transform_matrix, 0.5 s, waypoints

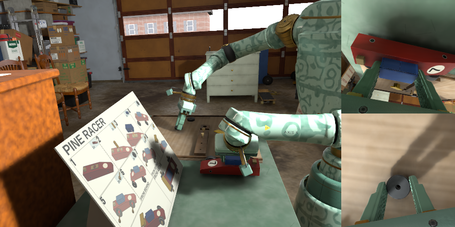R 514 -431 766, 33 -8 -94, -27 -96 -1, 36. L 514 -4 796, -34 -56 -75, 85 -52 1, 54. Base. Camera 939 604 1175, -34 -89 -30, -93 37 -6
right matrix: 0.903 -0.270 0.333 0.514 -0.257 -0.963 -0.084 -0.431 0.344 -0.010 -0.939 0.766; gripper: 0.036
left matrix: 0.396 0.852 -0.342 0.514 0.638 -0.524 -0.564 -0.004 -0.660 0.005 -0.751 0.796; gripper: 0.054
base: 0.000 0.000 0.000

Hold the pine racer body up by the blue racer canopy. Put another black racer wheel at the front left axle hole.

right matrix: 0.924 -0.170 0.344 0.505 -0.162 -0.985 -0.051 -0.374 0.347 -0.009 -0.938 0.815; gripper: 0.026
left matrix: -0.093 0.953 -0.289 0.532 0.686 -0.149 -0.712 0.008 -0.722 -0.264 -0.639 0.864; gripper: 0.044
